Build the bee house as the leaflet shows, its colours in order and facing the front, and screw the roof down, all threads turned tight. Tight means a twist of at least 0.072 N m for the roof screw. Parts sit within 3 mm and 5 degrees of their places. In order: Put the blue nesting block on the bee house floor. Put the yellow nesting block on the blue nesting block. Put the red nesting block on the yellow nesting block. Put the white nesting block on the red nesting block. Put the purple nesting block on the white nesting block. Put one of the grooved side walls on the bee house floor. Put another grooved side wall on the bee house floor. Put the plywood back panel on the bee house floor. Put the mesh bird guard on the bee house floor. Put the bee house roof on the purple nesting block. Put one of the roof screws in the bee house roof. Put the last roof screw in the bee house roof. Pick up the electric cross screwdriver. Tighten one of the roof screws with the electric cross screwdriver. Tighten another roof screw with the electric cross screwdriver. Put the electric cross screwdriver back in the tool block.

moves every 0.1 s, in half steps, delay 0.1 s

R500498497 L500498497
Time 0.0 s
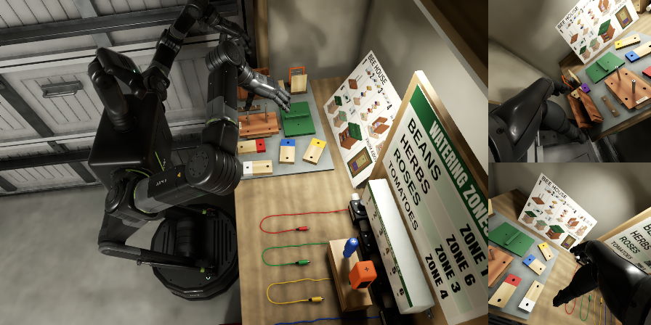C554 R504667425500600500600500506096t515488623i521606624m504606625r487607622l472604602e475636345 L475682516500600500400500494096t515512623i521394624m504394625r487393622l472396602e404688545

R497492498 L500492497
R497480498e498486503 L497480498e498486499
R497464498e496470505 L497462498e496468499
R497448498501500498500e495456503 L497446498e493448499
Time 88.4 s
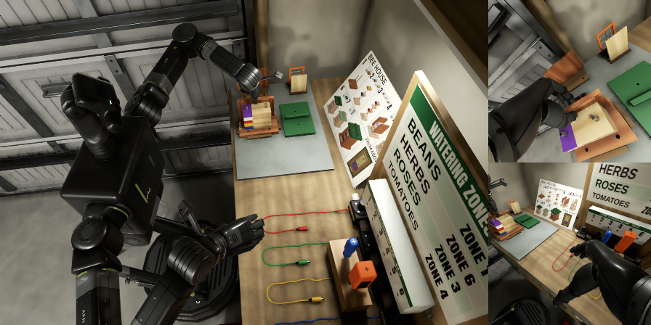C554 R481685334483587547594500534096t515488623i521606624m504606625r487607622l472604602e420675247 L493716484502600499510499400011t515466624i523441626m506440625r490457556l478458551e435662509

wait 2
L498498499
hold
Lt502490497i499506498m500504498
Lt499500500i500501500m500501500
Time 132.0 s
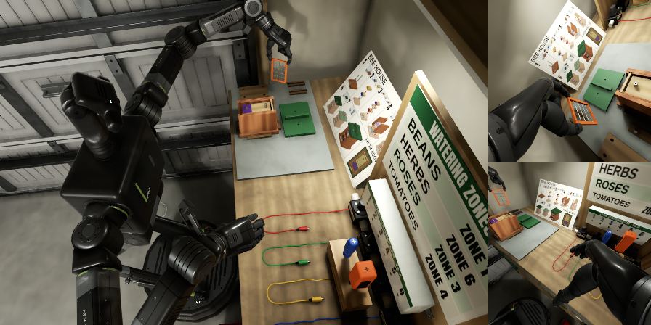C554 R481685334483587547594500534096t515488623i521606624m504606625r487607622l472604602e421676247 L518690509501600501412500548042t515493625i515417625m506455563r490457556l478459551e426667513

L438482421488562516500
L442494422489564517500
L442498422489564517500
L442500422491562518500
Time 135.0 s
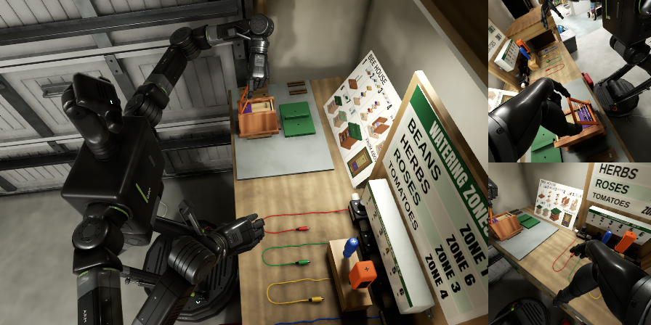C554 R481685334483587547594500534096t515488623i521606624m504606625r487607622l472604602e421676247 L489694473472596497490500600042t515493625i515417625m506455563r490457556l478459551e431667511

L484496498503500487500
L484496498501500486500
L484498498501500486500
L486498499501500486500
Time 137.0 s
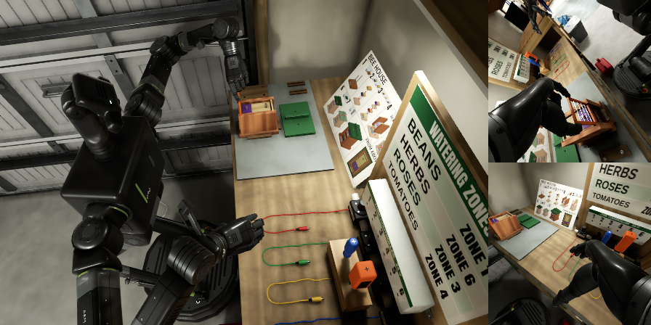C554 R481685334483587547594500534096t515488623i521606624m504606625r487607622l472604602e421676247 L478695473512599500491501600042t515493625i515417625m506455563r490457556l478459551e407678518

L500500500
L502502501
hold
hold
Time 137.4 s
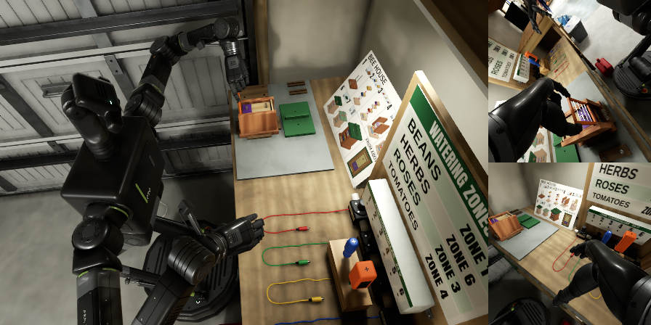C554 R481685334483587547594500534096t515488623i521606624m504606625r487607622l472604602e421676247 L478695473512599500491501600042t515493625i515417625m506455563r490457556l478459551e407678518

hold
L500514497501500498500
L497532498501502496500
L498550499
L498556499
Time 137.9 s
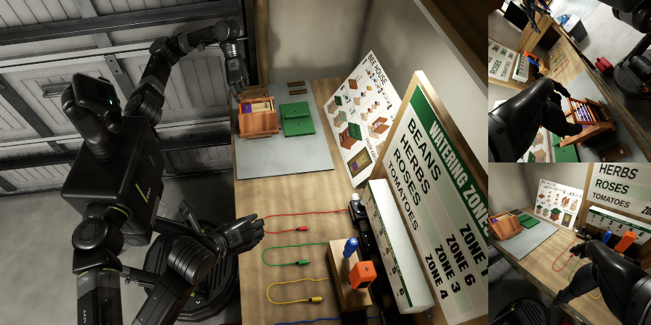C554 R481685334483587547594500534096t515488623i521606624m504606625r487607622l472604602e421676247 L478698473513599501491500600042t515493625i515417625m506455563r490457556l478459551e406679518

L501556498
L500550500
L501538498
L500526497t501486499i500513499
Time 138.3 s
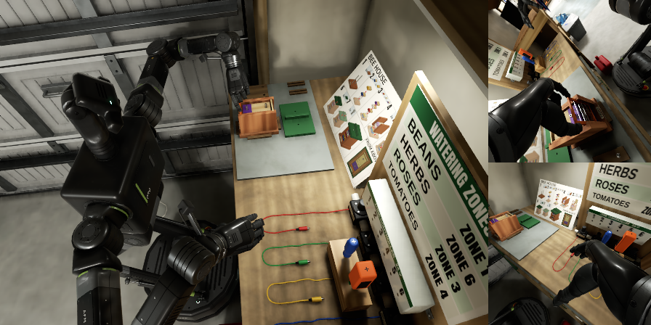C554 R481685334483587547594500534096t515488623i521606624m504606625r487607622l472604602e421676247 L478709473514599501491501600042t515493625i515417625m506455563r490457556l478459551e402681518

L500512497t500495500i500504500
Lt500501500i500499500
Lt500501500i501499500
L500498500t500502500i500499500
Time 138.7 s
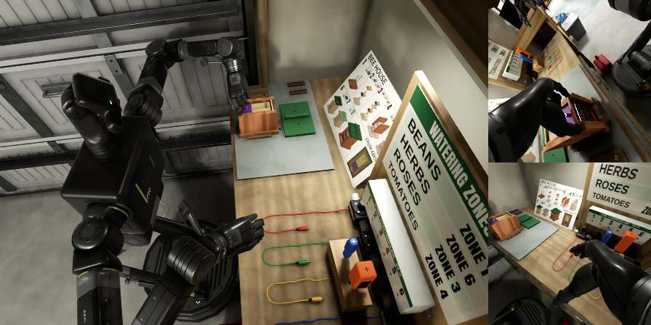C554 R481685334483587547594500534096t515488623i521606624m504606625r487607622l472604602e421676247 L478713473514599500491501600044t515494624i515415625m506455563r490457556l478459551e401681518

Lt500502500i500498500
Lt500506500i500493500m500500502r500501501l500501501
Lt500506500i500492500m500501506r500503503l501502503
Lt500503500i500494500m500502507r500502506l501502505
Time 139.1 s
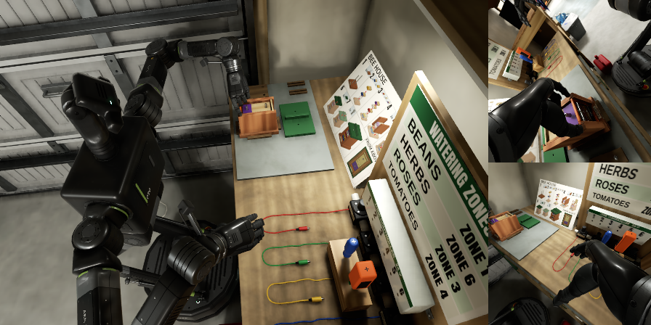C554 R481685334483587547594500534096t515488623i521606624m504606625r487607622l472604602e421676247 L478713473514599501491501600048t515497625i515412625m506455563r490458556l478459551e401681518

Li500498500m500501508r500501504
L501496498m500500506r500500503
L501484498r500500502l500500502
L501472498r500500502
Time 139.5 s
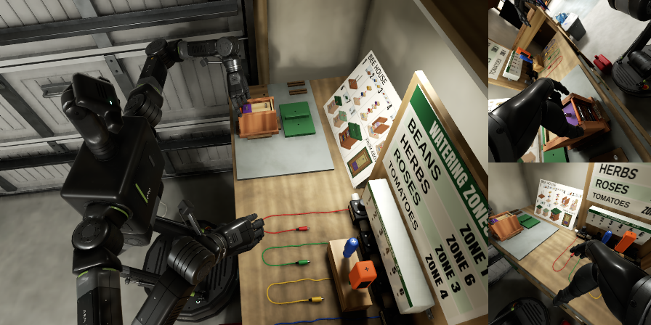C554 R481685334483587547594500534096t515488623i521606624m504606625r487607622l472604602e421676247 L478713473514599501491501600053t515500625i515406626m506457572r490460561l479461556e401681518

L501476498m500500501r500500502l500500502
Lr500500502
L501496498r500500502l500500502
Lr500500502
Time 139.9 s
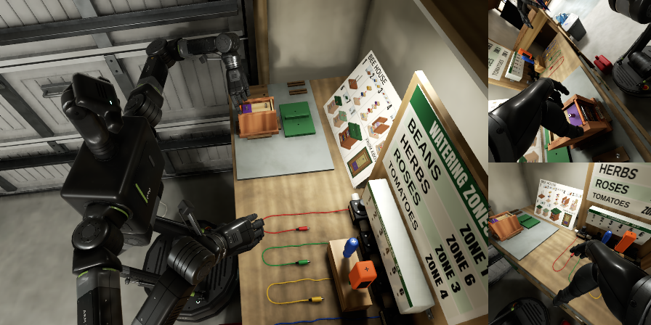C554 R481685334483587547594500534096t515488623i521606624m504606625r487607622l472604602e421676247 L478709473514599501491501600053t515500625i515406626m506457574r490460564l478461558e402680518

hold
Lm500500501
Lt500503500i502496500m500499512
Lt500507500i505492500m499490532
Lt500511499i506492500m499462547
Lt500509498i507493499m500441538
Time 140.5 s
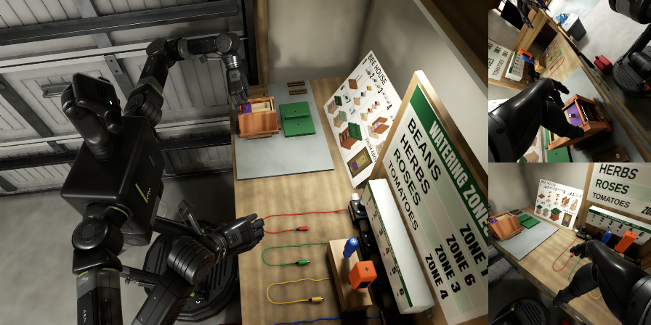C554 R481685334483587547594500534096t515488623i521606624m504606625r487607622l472604602e421676247 L478709473514599501491501600059t515503625i517402626m506456587r490460566l478461559e402680518

Li504495499m501454520
Lm501473502
Lm501488499
hold
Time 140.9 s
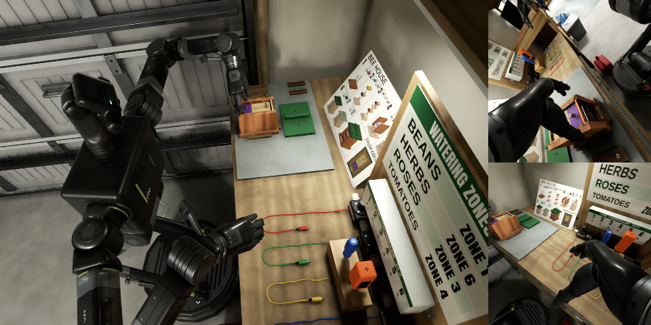C554 R481685334483587547594500534096t515488623i521606624m504606625r487607622l472604602e421676247 L478709473514599501491501600096t515511623i523395624m506401626r490460566l478461559e402680518

hold
hold
L519492502500500503500t500497501i500504501m500504500
L545486505t500491501i500506501
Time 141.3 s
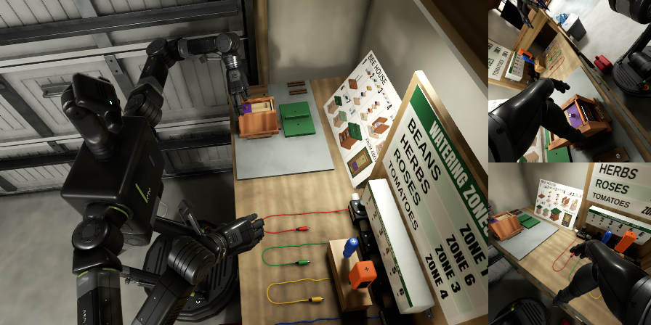C554 R481685334483587547594500534096t515488623i521606624m504606625r487607622l472604602e421676247 L478709473514599501491501600096t515512623i523394624m506394625r490460566l478461559e402680518

L579488509499500507500t500489501i500508501m500509500
L603498512500500510500t500489501i500508500m500512500e599458484
L617502513501500511500t500488500i500511500m500513500e612454473
L621504514500500510500t500486500i500512500m500513500e618456463
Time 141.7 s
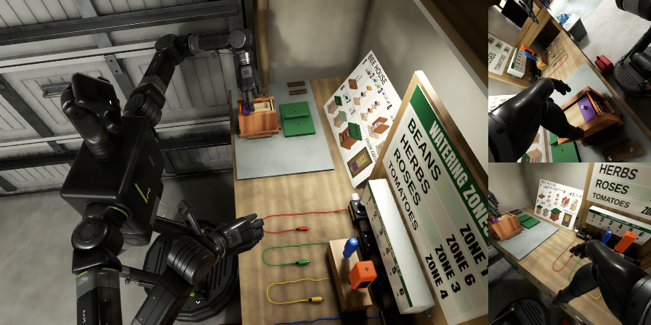C554 R481685334483587547594500534096t515488623i521606624m504606625r487607622l472604602e421676247 L491707475509600500492501600083t515501624i523403625m506403625r490460566l478461559e416675516

L621510514500498510500t500487500i500512500m500512500e618466453
L617518513501498508500t500487500i500512500m500512500e620472441
L607538513502500507500t500489500i500512500m500512500
L595560511t500490500i500512500m500512500
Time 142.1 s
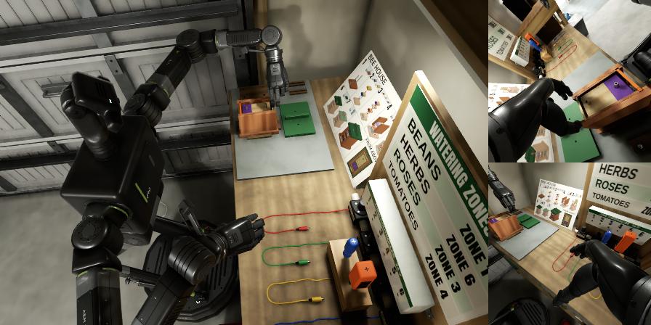C554 R481685334483587547594500534096t515488623i521606624m504606625r487607622l472604602e421675247 L514709477502600499491501600053t515486624i523418625m506419625r490460566l478461559e439667508

L581580510t501500500i500501500m500501500l501500500
L567586509t501494499i500503499m500502499r500500498l501500499
L545572507t500499500i500504500m500503500r500500501l501500500
L529550505t500497500i500504500m500504500r500500501
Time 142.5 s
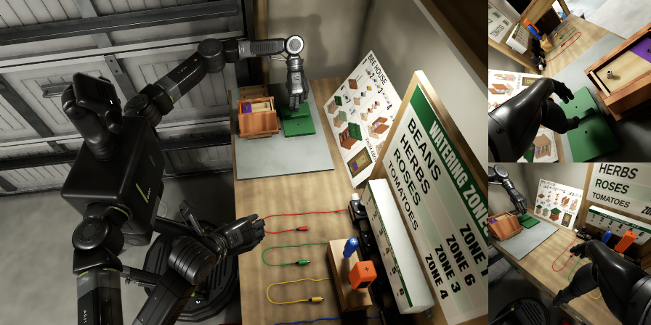C554 R481685334483587547594500534096t515488623i521606624m504606625r487607622l472604602e421676247 L531723479500600500491500600039t515479624i523425625m506426625r490460565l479461559e458672495

L515526504t500499501i500503501m500503501l500500501
L504508501t500495500i500501500m500501500r500500499
Lt500499500r500499500
L498496499500500500500r500499500
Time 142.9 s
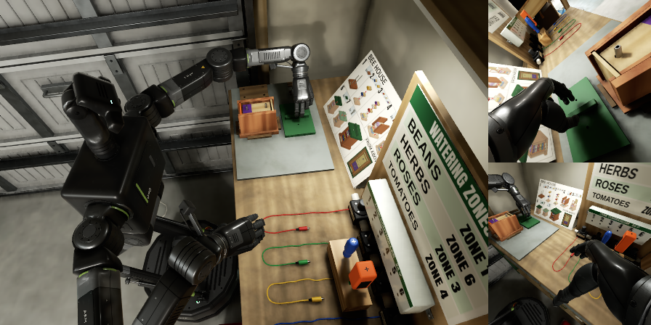C554 R481685334483587547594500534096t515488623i521606624m504606625r487607622l472604602e421676247 L536731480500600500491500600030t515475624i523430626m506430625r490460566l479461560e463676489

Lr500500501
hold
L497498500
hold
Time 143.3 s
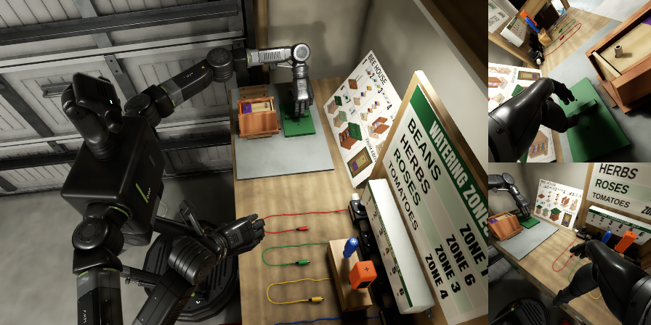C554 R481685334483587547594500534096t515488623i521606624m504606625r487607622l472604602e421676247 L536731480500600500491500600030t515475624i523431625m506431625r490460567l479461560e463676489

hold
L494496501
hold
hold
hold
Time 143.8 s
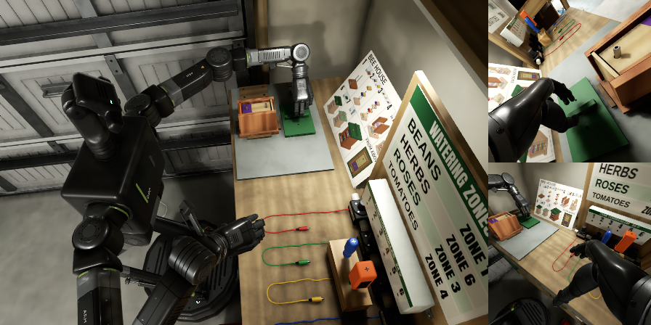C554 R481685334483587547594500534096t515488623i521606624m504606625r487607622l472604602e421676247 L535730480500600500491500600030t515475624i523431625m506431625r490460567l479461560e463676490

L497512500
L498528499
L498538499
L498532499
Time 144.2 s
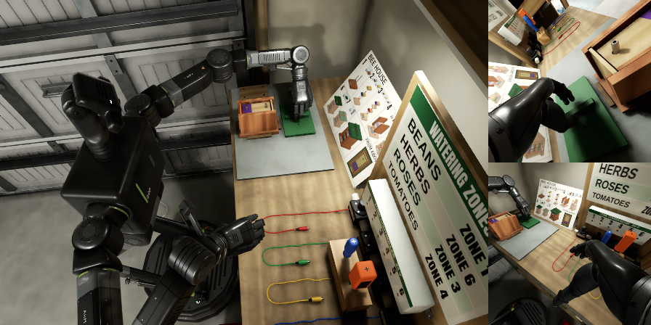C554 R481685334483587547594500534096t515488623i521606624m504606625r487607622l472604602e421676247 L535734480500600500491500600030t515475624i523431625m506431625r490460567l479461560e463678490

L497518500
L497506500
hold
Lt500498500i500502500m500502500
Lt500496500i500504500m500504500
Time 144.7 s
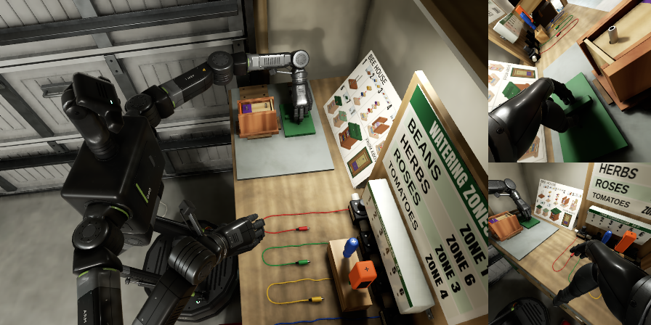C554 R481685334483587547594500534096t515488623i521606624m504606625r487607622l472604602e421676247 L535738480500600500491500600030t515475624i523431625m506431625r490460567l479461560e463680489

Li500504500
Lt500496500i500505500m500504500
Lt500497500i500505500m500504500
Lt500497500m500504500
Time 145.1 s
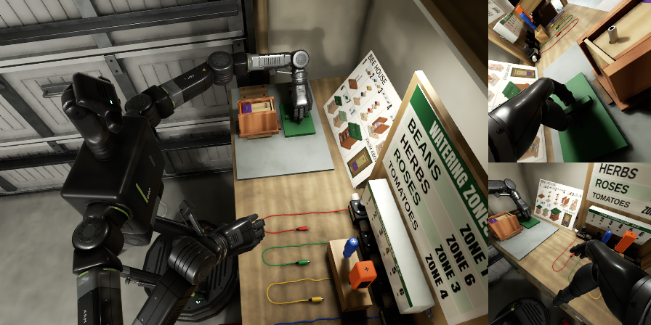C554 R481685334483587547594500534096t515488623i521606624m504606625r487607622l472604602e421676247 L535738480500600500491500600022t515471624i523435625m506435625r490460567l479461560e463680489

Lt500497500i500505500m500504500
Lt500497500i500505500m500504500
Lt500496500i500505500m500504500
Lt500496500i501500500m500504500
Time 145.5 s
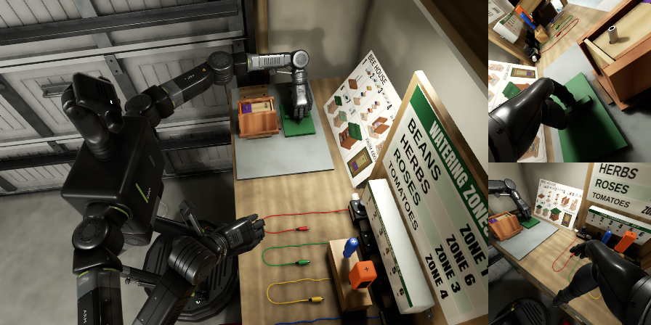C554 R481685334483587547594500534096t515488623i521606624m504606625r487607622l472604602e421676247 L535738480500600500491500600013t515468624i523440626m506439625r490460567l479461560e463680489

Lt500499500i500502500m500500499r500500499
Lt501490497i499506498m500504498r500500498l500500499
Lt502481493i498511496m499508496r500500497l500500497
Lt502475490i497514494m499511495r500500497l501500497
Lt502477490r500500497
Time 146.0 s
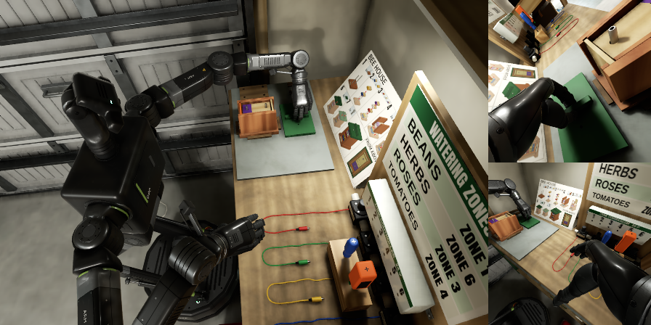C554 R481685334483587547594500534096t515488623i521606624m504606625r487607622l472604602e421676247 L535738480500600500491500600009t515466624i524442626m506442625r490460564l479461558e463680489

Lt502476490i497514495m500511495r500500497l501499498
Li498514495r500500497l500500498
Lr500500497l500500498
Lr500500497l500500498
hold
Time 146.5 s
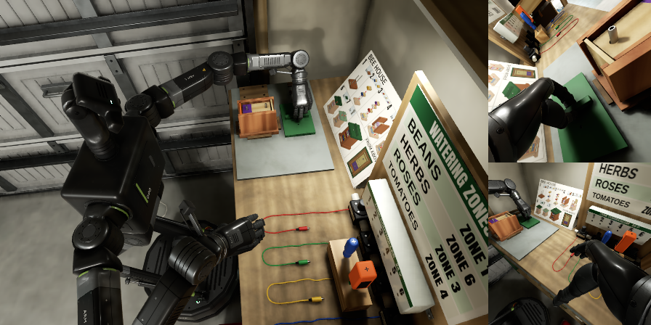C554 R481685334483587547594500534096t515488623i521606624m504606625r487607622l472604602e421676247 L535738480500600500491500600008t515465624i524442626m507442624r490460561l479461555e463680489

Lt503476490r500499497l500499498
hold
L500496497
Lr499499499l500499499
hold
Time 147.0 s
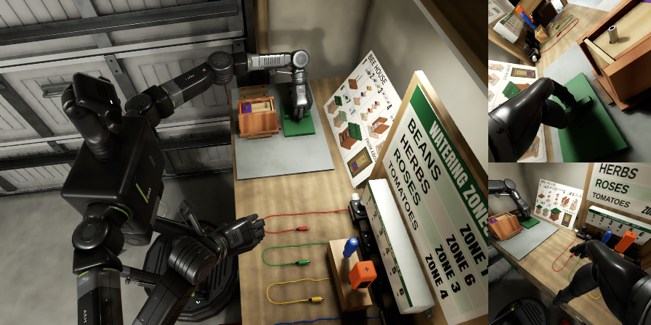C554 R481685334483587547594500534096t515488623i521606624m504606625r487607622l472604602e421676247 L535738480500600500491500600008t515466624i524442626m507442624r490459557l479460552e463680489

hold
L497474498r500498499l500499499e498482503
L497450500e498470503
L498416499e496456502
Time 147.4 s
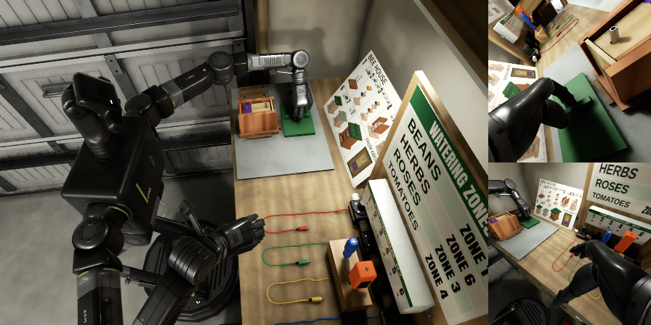C554 R481685334483587547594500534096t515488623i521606624m504606625r487607622l472604602e421676247 L535737480500600500491500600008t515465624i524442626m507442625r490458556l478458552e463679489

L497398500
L498382499
L496382499500496500500
L482394496500482500500
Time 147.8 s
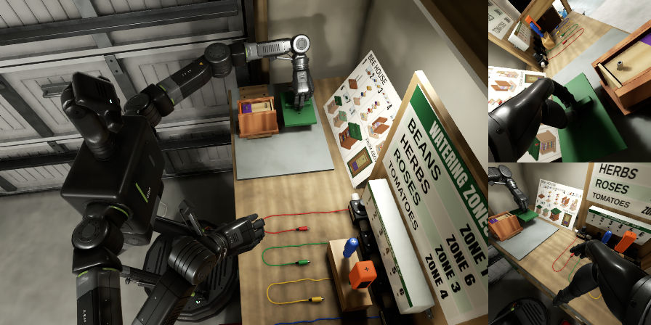C554 R481685334483587547594500534096t515488623i521606624m504606625r487607622l472604602e421675247 L535719480500600500491500600008t515465624i524442626m507442625r490457556l478458551e463670489

L468414495502464501500e429454559
L451446495502446501500e399472584
L444476494500436500500e389494583
L442494490498432499500e388514575
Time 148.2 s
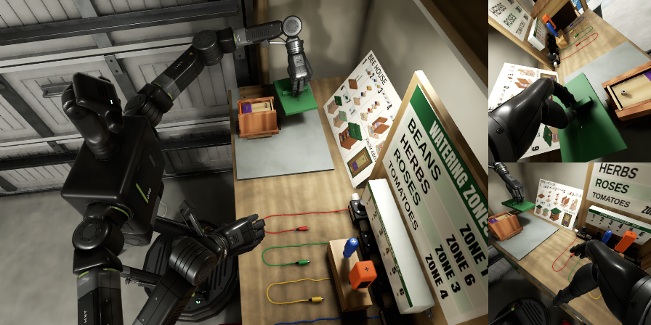C554 R481685334483586547594500534096t515488623i521606624m504606625r487607622l472604602e421676247 L531702479500600501470499595008t515465624i524442626m507442625r490457556l478458551e451662499

L443498488498432499500e395520560
L443496486498432499500e405522547
L443496488498432499500e413524536
L443494488497432500500
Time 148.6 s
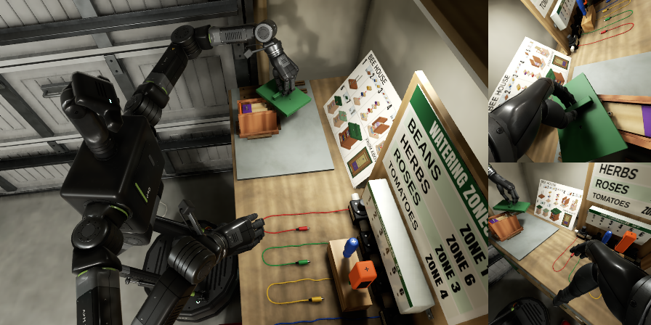C554 R481685335483587547594500534096t515488623i521606624m504606625r487607622l472604602e421676247 L519702478500600501431499572008t515465624i524442626m507442625r490457556l478458551e430665511

L443494488497432500500
L443496488499432502500
L445498490500432500500
L445498490500434500500
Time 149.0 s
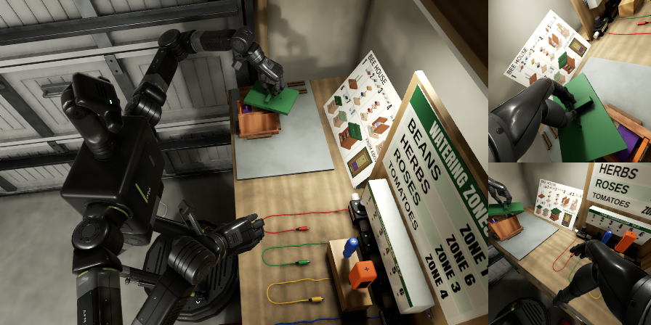C554 R481685334483587547594500534096t515488623i521606624m504606625r487607622l472604602e421676247 L508701476500600500406500534008t515465624i524442626m507442625r490457556l478458551e417671516

L443502491500440500500t504476490i497514494
L449508491499458502500
L458514492500476503500
L475514496
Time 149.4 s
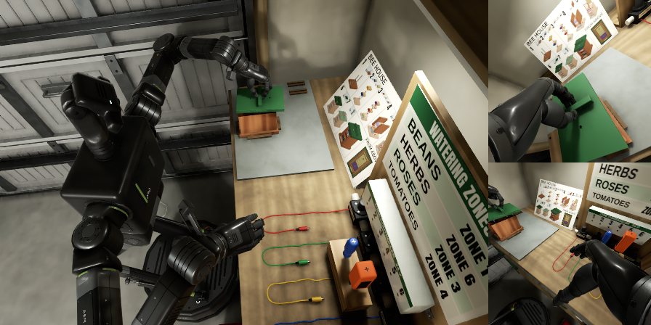C554 R481685334483587547594500534096t515488623i521606624m504606625r487607622l472604602e421676247 L497702475501600500400501495008t516465624i524442626m507442625r490457556l478458551e411676517

hold
L498500499
hold
hold
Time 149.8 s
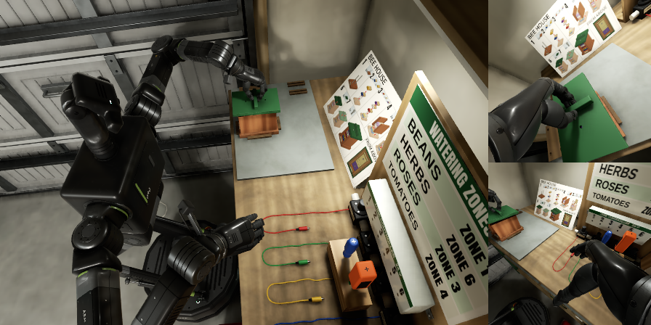C554 R481685334483587547594500534096t515488623i521606624m504606625r487607622l472604602e421676247 L494704474500600500400500491008t516465624i524442626m507442625r490457556l478458551e409677518

hold
hold
L503498500
L504500498
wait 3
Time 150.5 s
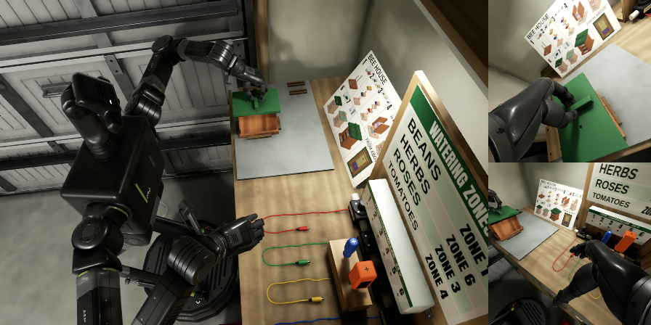C554 R481685334483587547594500534096t515488623i521606624m504606625r487607622l472604602e421676247 L495704474499600500400500491008t516465624i524442626m507442625r490457556l478458551e409677517

hold
L498498499500498497500
L497500500
L499502502500498497500
L500504500501498496500
L500506500
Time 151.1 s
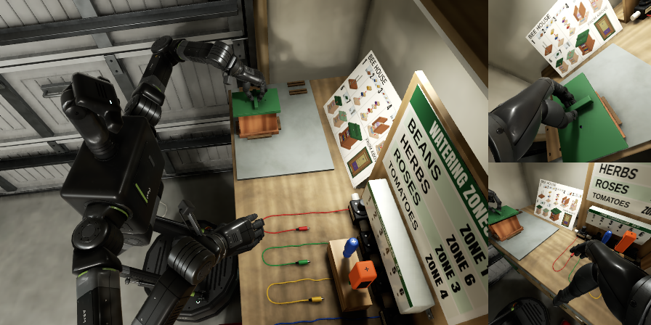C554 R481685334483587547594500534096t515488623i521606624m504606625r487607622l472604602e421676247 L494705474501600500400501490008t516465624i524442626m507442625r490457556l478458551e408678518

L498508499
L500508500
L500508500
L500508500
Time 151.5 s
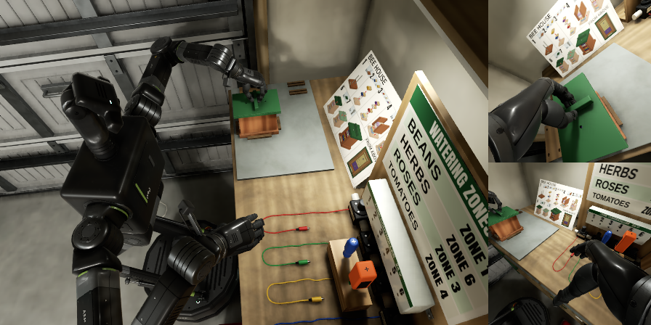C554 R481685334483587547594500534096t515488623i521606624m504606625r487607622l472604602e421676247 L494706474503600500401503490008t516465624i524442626m507442625r490457556l478458551e407679518

L500508497
L500506497
hold
L500498500
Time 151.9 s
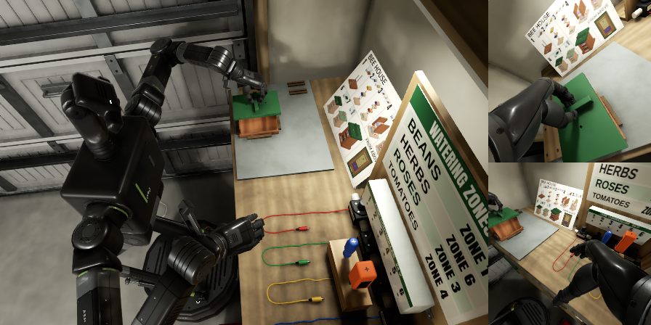C554 R481685334483587547594500534096t515488623i521606624m504606625r487607622l472604602e421676247 L494708474503600500401503490008t516465624i524442626m507442625r490457556l478458551e407679518

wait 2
Lt504481493i498511496m499511496
Lt502492498i499497501m498514489
Lt500516503i498477503m498516476r500502502l501501501
Lt499537501i494459500m499517459r500503504l500501501
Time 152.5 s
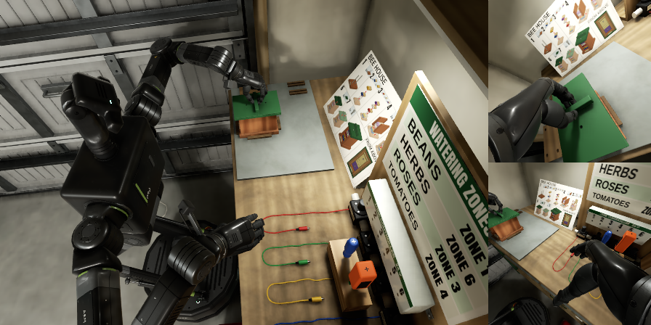C554 R481685334483587547594500534096t515488623i521606624m504606625r487607622l472604602e421676247 L494708474503600500401503490010t516466624i523441626m506442623r490457556l478458551e407679518

Lt498540499i493464499m500512456r500502506l501503505
Lt499532496i494472495m501503473l500502504
L498500499t500517497i496487496m501500490r500500503l500501504
Lm501499495r500500502l500500502
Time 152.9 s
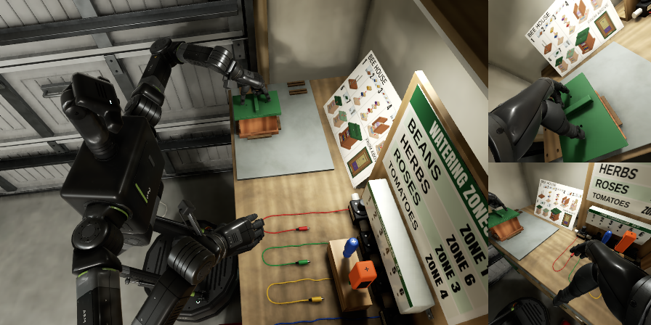C554 R481685334483587547594500534096t515488623i521606624m504606625r487607622l472604602e421676247 L494708474503600500401503490065t515508624i516399625m506457578r490459562l478461555e407679518

Lm500500496r500500502
Lr500500502l501500502
Lr500500502
Lr500500502
Ll500500502
hold
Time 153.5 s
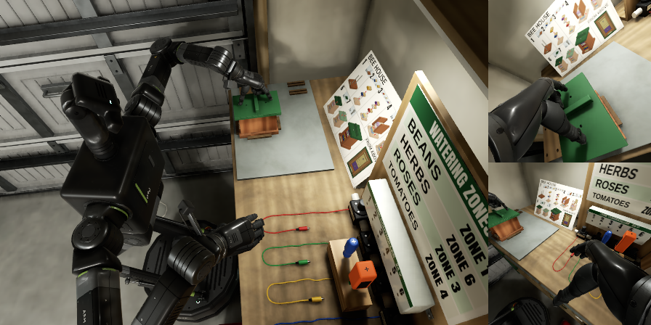C554 R481685334483587547594500534096t515488623i521606624m504606625r487607622l472604602e421676247 L494708474503600500401503490072t515512623i515394623m506457574r490459566l479461559e407679518

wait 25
L494486511501504498500t500497501i500504501
L486474527500510497500t500493501i500509502
L471476556499522494500t500488501i500511502
L458486579499532494500t500487500i500511501e424570494
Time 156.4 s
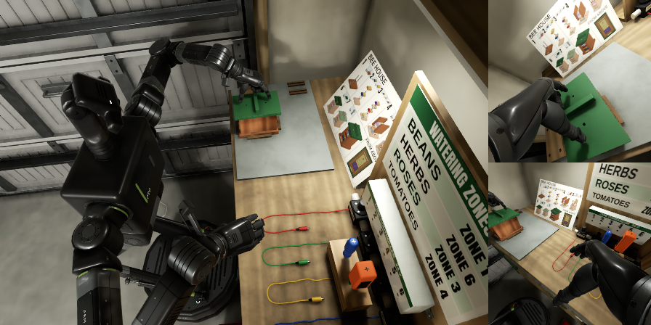C554 R481685334483587547594500534096t515488623i521606624m504606625r487607622l472604602e421676247 L493706477504600500400504493067t515510624i515398624m506457574r490459566l478461560e405681518

L449494597501538493500t500489496i500512493e423580485
L448498599499538492500t500489490i500511489e434572481
L450518593499538492500t501488483i501511483e440558479
L456538582499536494500t501491486i501510488e450552479
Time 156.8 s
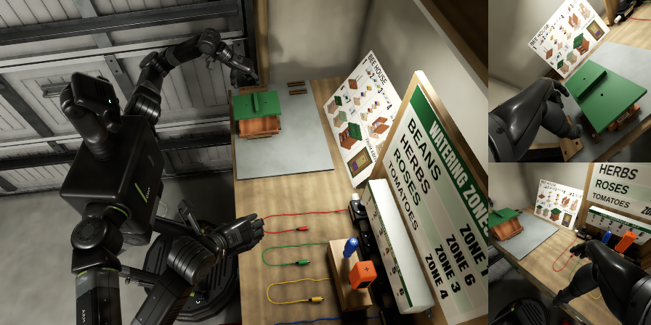C554 R481685335483587547594500534096t515488623i521606624m504606625r487607622l472604602e421676247 L484704494509600498402509516043t515493621i515415620m506457574r490459566l478461560e390695515

L471568553501526496500t501489491i501511493e459544478
L486592522500514497500t501489497i501511498e462540478
L497606495500506500500t501489499i501511500e465530480
L501604483t501491500i501505500e469528481
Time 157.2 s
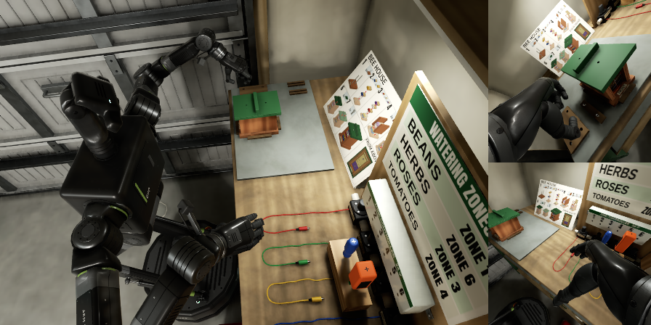C554 R481685335483587547594500534096t515488623i521606624m504606625r487607622l472604602e421676247 L478716505512599496406513533023t517480607i517428608m506457574r490459566l478461560e381704511

L502592478t500498500i500501500e475524483
L504580478t499502499i500503498m500500499r500500499l500500499e481520485
L503562480t499504500i500502500m500499500r500500501l501500500e487514490
L502546484t500498500e491510493
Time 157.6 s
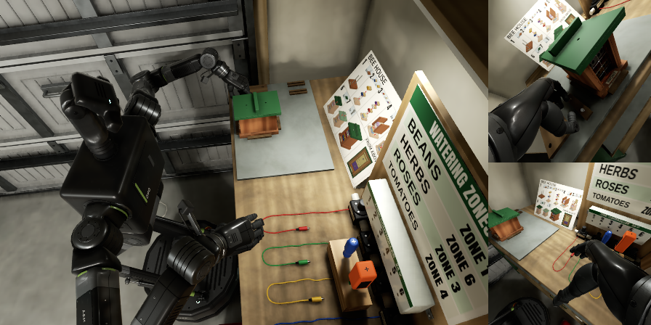C554 R481685334483587547594500534096t515488623i521606624m504606625r487607622l472604602e421676247 L478736502511599495407512534014t517474607i517433608m506457574r490459566l478461560e376709508

L501526488m500500501r500500501
hold
L501500498t501496498i501506498m500500499r500500498l500500499
Lt500499500i500501500m500499500r500501500l500501500
